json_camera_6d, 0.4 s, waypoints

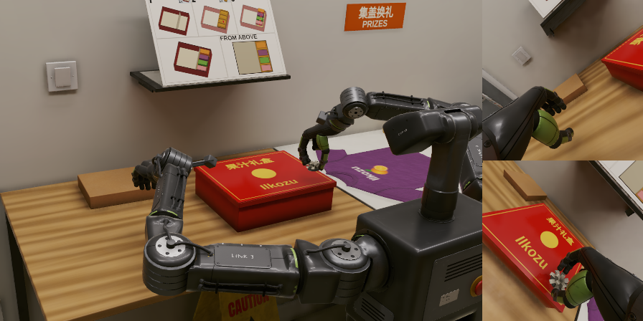R 203 6 1557, -3 93 37, -67 -29 68, 36, tips 15 20 124, 24 71 125, 6 71 125, -10 41 60, -21 40 54. L -219 83 1424, -21 73 65, 43 66 -62, 40, tips 15 -20 124, 21 -74 125, 4 -75 125, -12 -75 121, -28 -77 109. Base. Camera 731, 4 -93 -37
{"right": {"position": [0.203, 0.006, 1.557], "rotation": [-0.740, 0.227, -0.633, -0.672, -0.287, 0.683], "gripper": 0.036, "thumb": [0.015, 0.020, 0.124], "index": [0.024, 0.071, 0.125], "middle": [0.006, 0.071, 0.125], "ring": [-0.010, 0.041, 0.060], "little": [-0.021, 0.040, 0.054]}, "left": {"position": [-0.219, 0.083, 1.424], "rotation": [0.880, -0.150, 0.451, 0.428, 0.662, -0.615], "gripper": 0.040, "thumb": [0.015, -0.020, 0.124], "index": [0.021, -0.074, 0.125], "middle": [0.004, -0.075, 0.125], "ring": [-0.012, -0.075, 0.121], "little": [-0.028, -0.077, 0.109]}, "base": [0.000, 0.000, 0.000]}

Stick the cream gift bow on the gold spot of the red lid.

{"right": {"position": [0.150, -0.003, 1.576], "rotation": [-0.694, 0.239, -0.679, -0.719, -0.277, 0.638], "gripper": 0.033, "thumb": [0.015, 0.021, 0.125], "index": [0.023, 0.070, 0.125], "middle": [0.006, 0.069, 0.125], "ring": [-0.010, 0.040, 0.063], "little": [-0.021, 0.040, 0.056]}, "left": {"position": [-0.219, 0.083, 1.424], "rotation": [0.880, -0.150, 0.451, 0.428, 0.662, -0.615], "gripper": 0.040, "thumb": [0.015, -0.020, 0.124], "index": [0.021, -0.074, 0.125], "middle": [0.004, -0.075, 0.125], "ring": [-0.012, -0.075, 0.121], "little": [-0.028, -0.076, 0.109]}, "base": [0.000, 0.000, 0.000]}
